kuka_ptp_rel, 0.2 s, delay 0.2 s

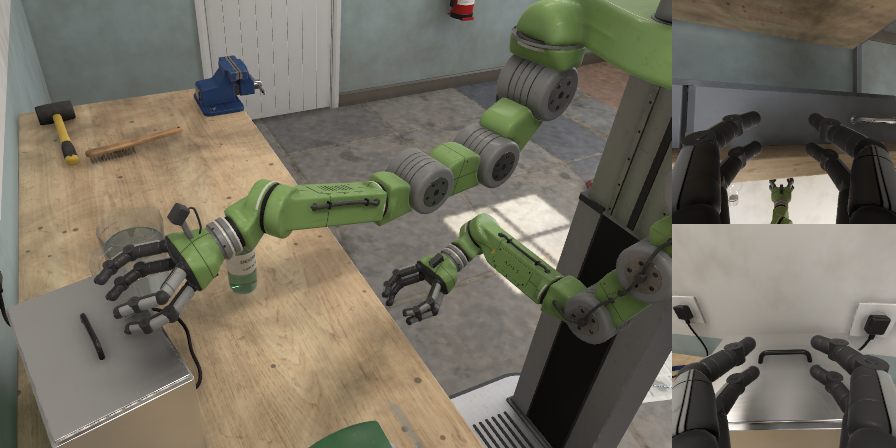R joints -11 45 34 29 10 -35 98, 903 -33 1134, 95 20 -23, 20 -98 0, 57, tips 18 -37 147, 18 36 147, -18 37 147, -18 -37 147. L joints -81 9 -1 85 73 115 140, 373 -145 816, 91 19 -37, -21 98 0, 50, tips 18 33 147, 18 -33 147, -18 -33 147, -18 33 147. Torso joints 669. Camera 871 586 1683, -34 -73 -60, -91 41 2

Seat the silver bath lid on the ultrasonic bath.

R: PTP_REL {A1 0.01, A2 -8.14, A3 6.32, A4 8.94, A5 2.37, A6 -8.46, A7 2.54}
R: GRIP(59.6)
L: PTP_REL {A1 0.05, A2 -0.09, A3 0.21, A4 -0.23, A5 0.09, A6 -0.12, A7 0.14}
L: GRIP(49.7)
